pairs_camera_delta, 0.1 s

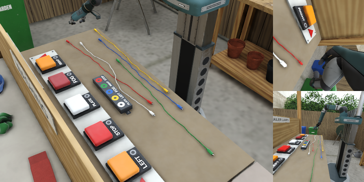R -390 -448 1762, -24 24 94, -89 33 -31, 14, tips 17 27 106, 17 67 107, 6 44 75. Base. Camera 1005, 0 -74 -67

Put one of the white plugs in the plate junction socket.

position x=+0 y=+16 z=+14 grip=+1 thumb thumb_x=+0 thumb_y=-1 thumb_z=+0 index index_x=+0 index_y=+0 index_z=+0 middle middle_x=+0 middle_y=+0 middle_z=+0 | base forward=+0 left=+0 turn_left=+0.0
